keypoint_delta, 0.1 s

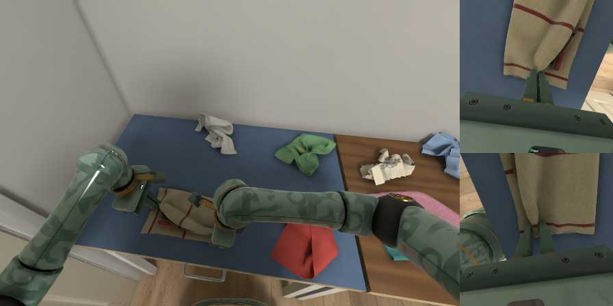R -30 585 182, -21 98 4, 17 0 99, 13. L -213 555 252, 21 98 5, -16 8 -98, 2. Base. Head 0 52. Camera 1383, 0 79 62, 100 0 0

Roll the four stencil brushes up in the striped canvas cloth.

R500500499500500505499500497 L500500500499500496501500504 B500500500 E500500
